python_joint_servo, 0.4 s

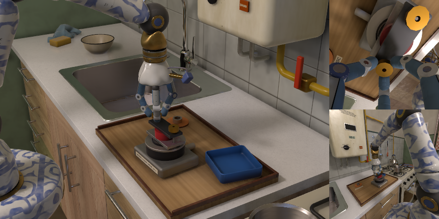R joints -12 16 -5 101 1 63 167, 490 61 140, 1 0 -100, -94 -33 0, 24, tips 0 -19 147, 17 10 147, -18 10 147. Torso joints 543. Base. Camera 308 -961 660, 17 88 -44, 98 -20 -2
arm.servo_j([-0.209, 0.280, -0.079, 1.763, 0.022, 1.094, 2.923])
arm.gripper.move(0.024)
arm.move_thumb(0.000, -0.019, 0.147)
arm.move_index(0.017, 0.010, 0.147)
arm.move_middle(-0.018, 0.010, 0.147)
torso.move(0.543)
base.move(0.000, 0.000, 0.000)

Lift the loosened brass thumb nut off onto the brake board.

arm.servo_j([-0.147, 0.279, -0.008, 1.764, 0.003, 1.093, 2.422])
arm.gripper.move(0.006)
arm.move_thumb(0.000, -0.007, 0.140)
arm.move_index(0.000, 0.000, 0.138)
arm.move_middle(-0.001, 0.000, 0.138)
